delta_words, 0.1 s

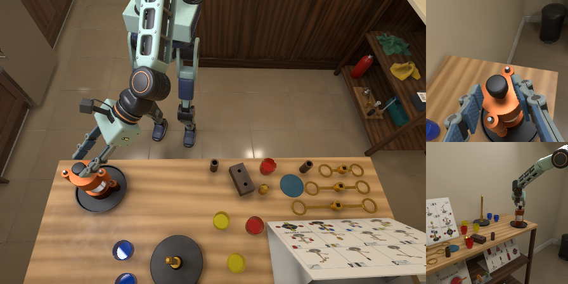R -294 577 243, -66 64 -40, -52 0 86, 46. Camera 774, 6 88 48, 100 -7 0

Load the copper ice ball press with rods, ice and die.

R right 25 up 30 away 15 tipaway 0
